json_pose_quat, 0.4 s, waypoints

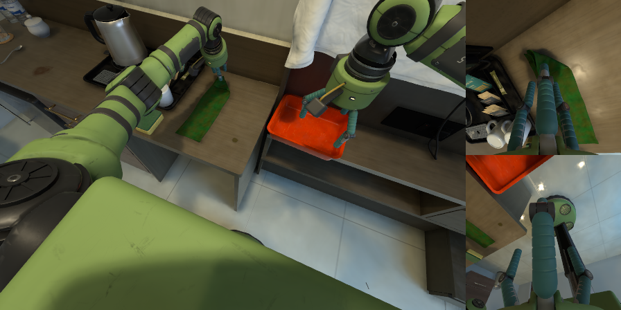R 450 -60 233, 0 0 -100, 0 -100 0, 102. L 680 330 91, 36 7 -93, 2 -100 -7, 35. Camera 110 26 586, 45 19 -87, 40 -92 0
{"right": {"position": [0.450, -0.060, 0.233], "rotation": [0.000, 1.000, 0.000, 0.000], "gripper": 0.102}, "left": {"position": [0.680, 0.330, 0.091], "rotation": [0.036, -0.982, -0.001, -0.183], "gripper": 0.035}}

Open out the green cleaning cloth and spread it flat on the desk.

{"left": {"position": [0.672, 0.324, 0.090], "rotation": [0.028, -0.987, -0.001, -0.155]}}
